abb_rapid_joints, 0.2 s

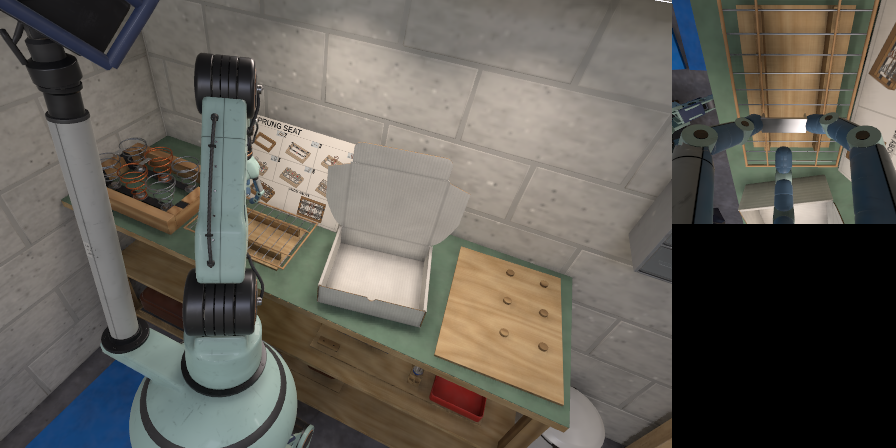R joints -32 26 102 -6 46 66, 409 260 951, 0 -1 -100, 87 -50 0, 39, tips 0 -32 146, 27 16 146, -17 9 143. Torso joints 277. Base. Camera -348 -328 1715, 69 27 -67, 42 -90 7
MoveAbsJ [-32.1,26.3,101.5,-6.3,46.1,66.1], vmax, fine, tool0;
g_MoveTo 39.0;
Set_thumb [0.0,-31.5,146.2];
Set_index [26.9,16.2,146.4];
Set_middle [-17.1,9.5,142.7];
Set_torso [277.3];
Set_base [0.0,0.0,0.0];

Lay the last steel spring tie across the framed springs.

MoveAbsJ [-32.2,26.4,101.4,-6.4,46.2,66.2], vmax, fine, tool0;
g_MoveTo 23.9;
Set_thumb [0.0,-23.1,143.7];
Set_index [19.4,4.7,142.4];
Set_middle [-17.7,10.2,142.3];
Set_base [0.0,11.6,0.0];
